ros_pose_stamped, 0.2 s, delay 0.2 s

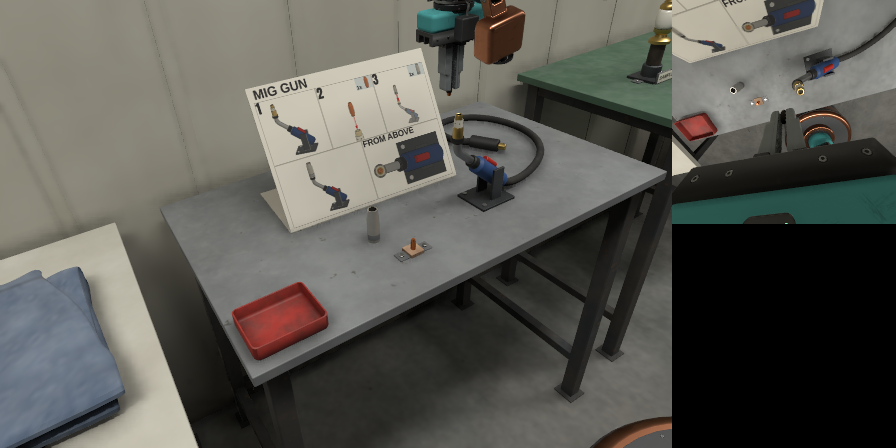R 672 124 286, 0 0 -100, -6 -100 0, 8. Camera 33 687 577, 74 -37 -57, -49 -87 -8
pose: {position: {x: 0.6722, y: 0.1235, z: 0.2862}, orientation: {x: 1.000, y: -0.028, z: 0.003, w: 0.001}}
gripper: {position: 0.0081}

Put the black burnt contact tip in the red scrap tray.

pose: {position: {x: 0.6485, y: 0.2412, z: 0.2717}, orientation: {x: 0.999, y: 0.042, z: 0.001, w: -0.001}}
gripper: {position: 0.0004}
